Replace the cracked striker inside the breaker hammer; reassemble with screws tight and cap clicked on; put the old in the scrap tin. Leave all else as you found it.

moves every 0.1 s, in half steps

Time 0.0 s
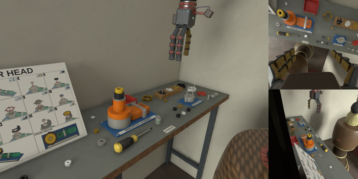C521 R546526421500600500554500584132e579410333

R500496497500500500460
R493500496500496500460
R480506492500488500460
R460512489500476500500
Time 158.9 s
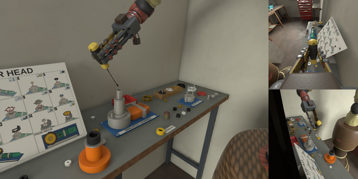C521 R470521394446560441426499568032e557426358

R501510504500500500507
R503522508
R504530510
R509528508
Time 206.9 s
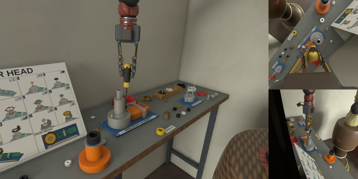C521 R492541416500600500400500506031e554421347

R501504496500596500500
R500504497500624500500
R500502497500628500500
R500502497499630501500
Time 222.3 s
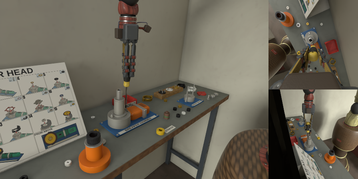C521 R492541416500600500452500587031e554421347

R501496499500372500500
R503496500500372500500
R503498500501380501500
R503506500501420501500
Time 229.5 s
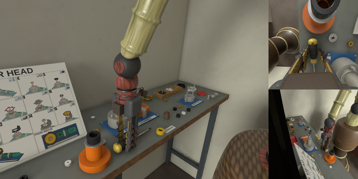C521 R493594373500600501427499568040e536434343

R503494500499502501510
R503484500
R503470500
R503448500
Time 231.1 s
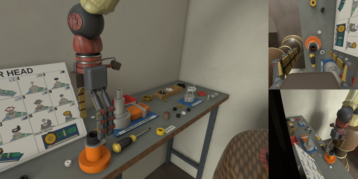C521 R469566355500600501434500575117e540423328

R496508496
R503510500
R504510501
R504508501
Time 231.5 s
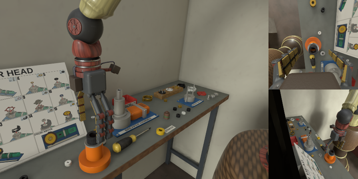C521 R468568355500600501434500575117e538424328

hold
hold
R503498500
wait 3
R503524500
R504554501
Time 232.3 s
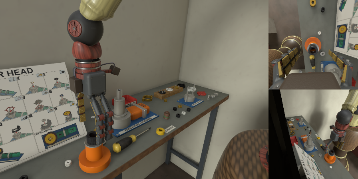C521 R468569355500600501434499575117e537425329

R506582500
R503586503
R504580501
R506566500500500503468
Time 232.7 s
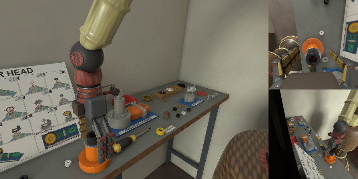C521 R468587355501600500434500575117e527434332

R504546499
R506530500
R501514501500500500500
hold
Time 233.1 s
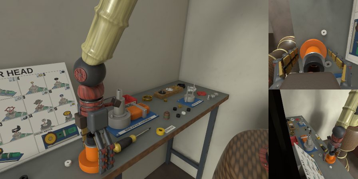C521 R469595355500600500434500575111e523438334

hold
hold
hold
R503474500
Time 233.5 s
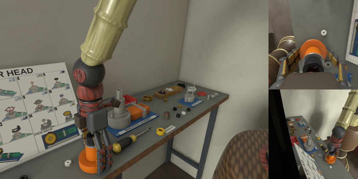C521 R469595355500600500434500575098e523438334

R503450500
R500422500
R504412501
R506404514
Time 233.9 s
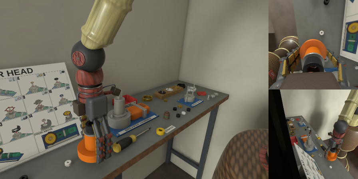C521 R469583355499600500434499575097e530431331

R509402531
R516406552
R521412569
R528428588
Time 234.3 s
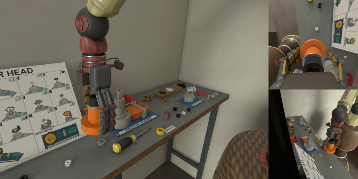C521 R471565364499600500434500575097e541423331

R530440600
R533450609
R533450612
R534456610
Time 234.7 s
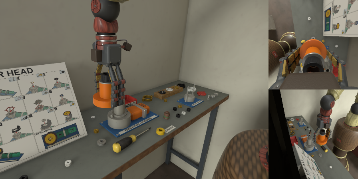C521 R477554384500600499434500575097e546421338

R534464607
R531480596
R524492581
R518500561
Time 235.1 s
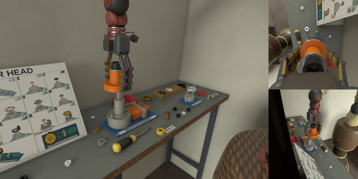C521 R483550404500600499434500575097e548422345

R514504542
R510504521
R503500506
R501498499
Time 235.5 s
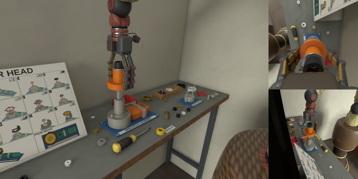C521 R484551410500600500434500575097e548423348

hold
hold
hold
R501524499
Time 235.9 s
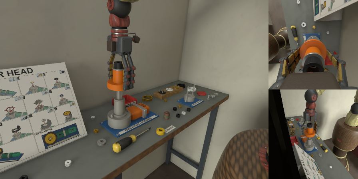C521 R484551410500600500434500575097e548423348

R501554499
R501578499
R500574500
R503562497
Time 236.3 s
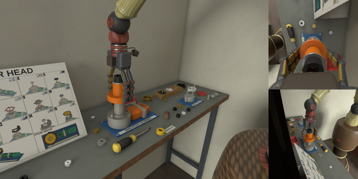C521 R484566410500600500434500575097e543429353

R503546497
R503538497
R503538497
R501542499
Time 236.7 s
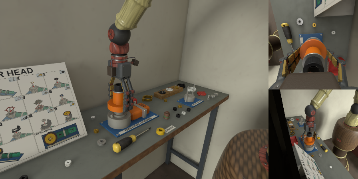C521 R484575409500600500434500575097e540433356

R501544499
R503538500
R503524500
R501510499
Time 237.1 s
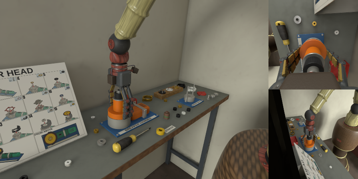C521 R484582410500600500434500575097e537437359

hold
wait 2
R501498499500500500510
hold
hold
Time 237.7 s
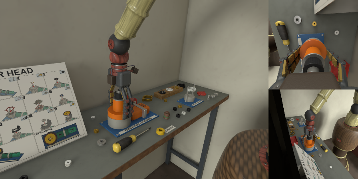C521 R484583410500600500434500575098e536437359

hold
hold
R503494500
R503484500
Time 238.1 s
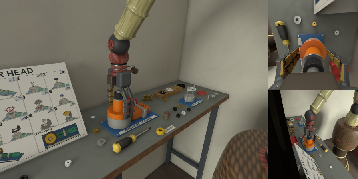C521 R484583410500600500434500575107e537437359

R503470500
R501446499
R501428499
R501410499
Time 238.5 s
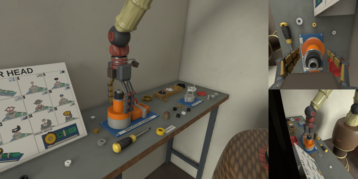C521 R484574410500600500434500575107e540433356

R501406499
R500406500
R503414497500500500460
R513430496500504500460
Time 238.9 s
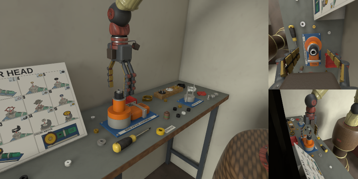C521 R484558409500600500434500575107e546425350

R525450491500508500460
R542474486499514499500
R552492482500518500460
R571516474500524500460
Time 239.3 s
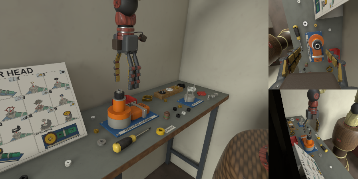C521 R491550407500600501441499580093e552420345

R582536472500526500461
R589556470499528499500
R589568470499530499500
R588576469500530500500
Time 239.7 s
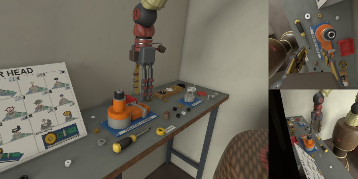C521 R508560401500600500457500590057e559419343

R585578469500530500500
R576578472500526500500
R565578477499522499500
R551572483501516499500
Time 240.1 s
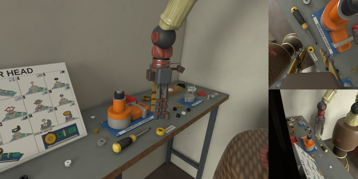C521 R523576396499600500475500597054e560423347

R535560487501512499500
R520540491
R507520496
R501508499
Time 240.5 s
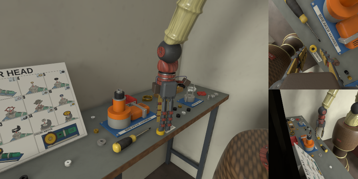C521 R528586394500600500480500598054e559426351

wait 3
R501498499
hold
hold
R500498497
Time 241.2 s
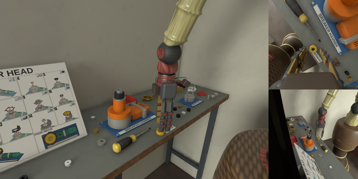C521 R528587394500600500480500598054e558427351

hold
hold
hold
R501512499
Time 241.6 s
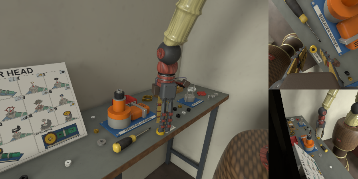C521 R527587394500600500480500598054e558427351

R501526499500500500466
R501532499
R500522500
R501510499
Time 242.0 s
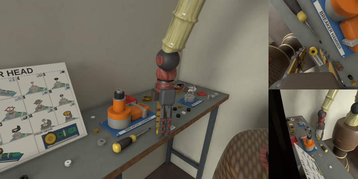C521 R527593394500600500480500598052e555430355

hold
hold
hold
hold
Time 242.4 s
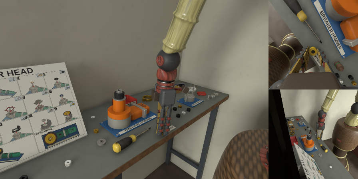C521 R527593394500600500480500598032e555431355

hold
R501498499
hold
hold
R501478499
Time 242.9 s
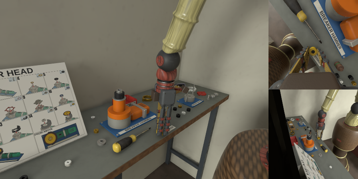C521 R527593394500600500480500598032e555431355

R499458499
R489434503500496500500
R479426504500492500500
R462418513500486500500
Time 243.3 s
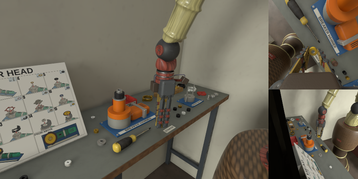C521 R525582395500600501477499597032e559425349

R448414518500482500500
R431414524497476500500
R421414528497472500500
R415418528499470501500
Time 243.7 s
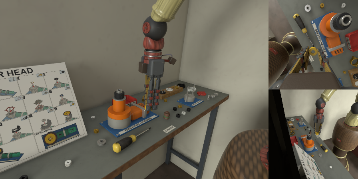C521 R515568398500600500465500594032e559420344

R415420531501470501500
R415428528501470501500
R418438528500472500500
R428456524499474501500
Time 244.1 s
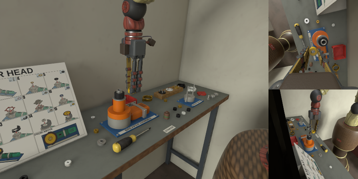C521 R495551405500600500444500583032e554420344

R439472521500478503500
R456488516501484501500
R469498511501490501500
R486502506501494501500
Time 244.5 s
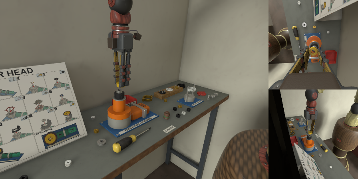C521 R485548409500600500435500576032e549422347

R496502501
hold
hold
R501508499
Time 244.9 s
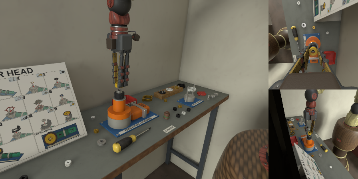C521 R484549409500600501434499575032e548423348

R501518499
R501524499
R501520499
R503518500
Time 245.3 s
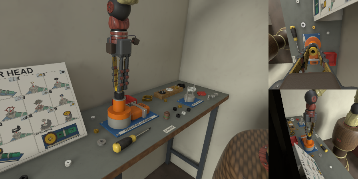C521 R484553410500600501434500575032e547424349

R503518500
R501518499
R501518499
R501520499
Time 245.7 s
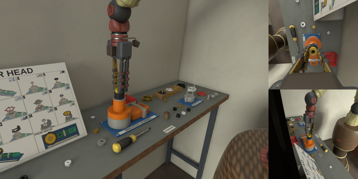C521 R484555410500600501434499575032e546425350

hold
hold
R501506499
R501496499
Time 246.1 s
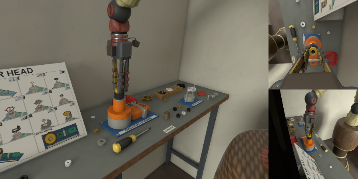C521 R484555410500600501434499575032e545425350

R501492499
hold
hold
R501494499499500501512
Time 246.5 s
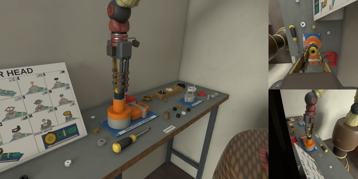C521 R484555410500600501434499575032e546425349

R501498499
hold
hold
hold
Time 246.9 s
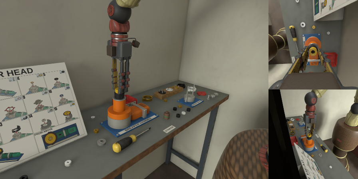C521 R484555410499600500434499575043e546425350

R504494499500500500505
R504486499
R503476500
R501468499
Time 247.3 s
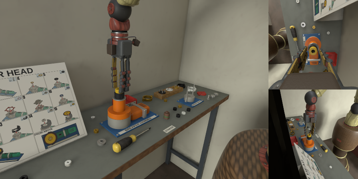C521 R484553410499600500434500575048e547424349

R504468499
R517474503500506500500
R533486507500512500500
R552502513500520500500
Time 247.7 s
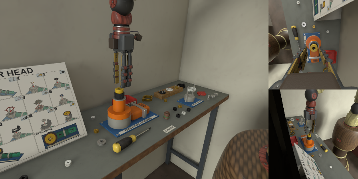C521 R487549410499600500437499577048e550422348

R569518518500526500500
R589530524500534500500
R603538527500542500500
R613542528499544499500
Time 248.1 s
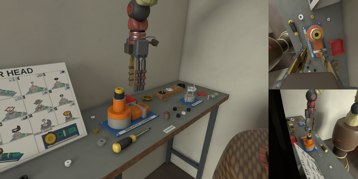C521 R503555415499600500456499590048e556421349

R613542528500544497500
R612542527501544499500
R609544527501544499500
R598556524501538499500
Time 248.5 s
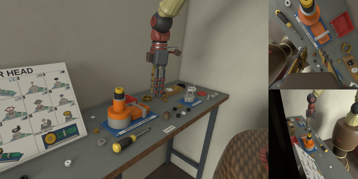C521 R525564420499600500485500599048e563422354

R582570520501532499500
R561574513500524497500
R542564508501518499500
R523542503501510499500
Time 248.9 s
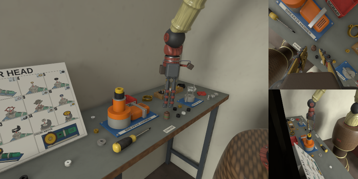C521 R538576424499600499502501600048e566428362

R510522499
R501506499
R500502497
hold
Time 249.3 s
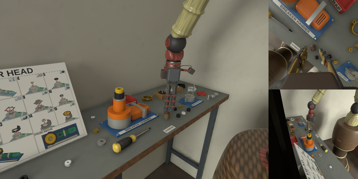C521 R540581424500600500505500600048e565430364

hold
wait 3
R500496494
hold
hold
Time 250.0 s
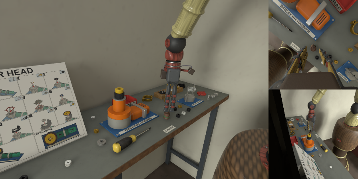C521 R540581424500600500505500600048e565430364

hold
R500522497
R500548497500500500466
R499556496
